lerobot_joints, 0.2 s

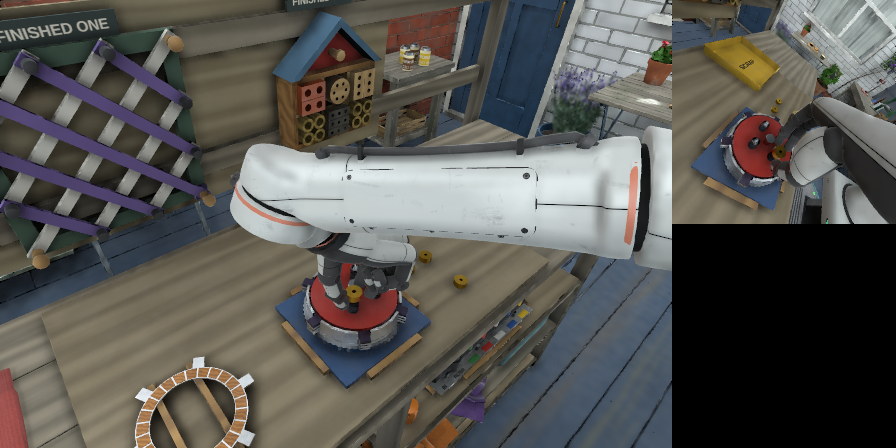R joints -25 11 96 -69 109 84, 547 83 132, 0 -1 -100, 2 -100 1, 28, tips 22 42 176, 34 91 178, 9 90 178, -14 57 94, -30 56 84. Torso joints 403. Base. Camera 238 390 614, 59 -51 -63, -63 -77 3
{"j1.pos": -25.2, "j2.pos": 10.7, "j3.pos": 96.1, "j4.pos": -69.1, "j5.pos": 109.5, "j6.pos": 83.8, "grip.pos": 20, "thumb_x.pos": 21.6, "thumb_y.pos": 41.8, "thumb_z.pos": 176.3, "index_x.pos": 33.9, "index_y.pos": 90.7, "index_z.pos": 178.0, "middle_x.pos": 8.5, "middle_y.pos": 90.5, "middle_z.pos": 178.0, "ring_x.pos": -13.9, "ring_y.pos": 57.0, "ring_z.pos": 93.7, "little_x.pos": -30.3, "little_y.pos": 55.7, "little_z.pos": 84.4, "t1.pos": 403.3, "forward.pos": 0.0, "left.pos": 0.0, "turn_left.pos": 0.0}

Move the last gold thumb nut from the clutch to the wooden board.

{"j1.pos": -25.3, "j2.pos": 10.8, "j3.pos": 96.3, "j4.pos": -69.0, "j5.pos": 109.3, "j6.pos": 84.1, "grip.pos": 14, "thumb_x.pos": 21.5, "thumb_y.pos": 45.1, "thumb_z.pos": 176.2, "index_x.pos": 33.9, "index_y.pos": 85.7, "index_z.pos": 178.0, "middle_x.pos": 8.5, "middle_y.pos": 85.5, "middle_z.pos": 178.0, "ring_x.pos": -14.0, "ring_y.pos": 57.0, "ring_z.pos": 93.7, "little_x.pos": -29.5, "little_y.pos": 55.7, "little_z.pos": 84.2, "t1.pos": 403.3, "forward.pos": -0.2, "left.pos": 0.0, "turn_left.pos": 0.0}
